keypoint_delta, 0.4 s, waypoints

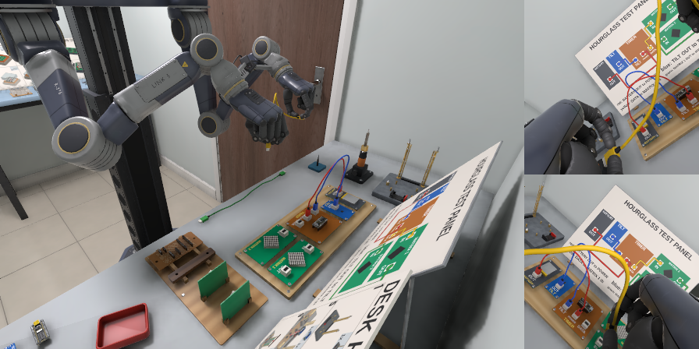R 22 281 584, 14 99 1, 87 -12 -48, 0, tips 18 35 106, 19 54 109, 7 45 63, -10 43 56, -22 42 51. L 119 287 777, 18 97 -18, -68 26 69, 2, tips 19 -34 107, 20 -57 108, 6 -45 62, -10 -43 55, -22 -42 51. Base. Camera 491, 1 53 85, 100 -1 0

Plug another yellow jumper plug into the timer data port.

R504447511477496442477495443t502519488i504482485m500500501r500500500l501499501 L497583472435480432435485444t503488494i500511493m500500500r500499500l501500501 B500500500
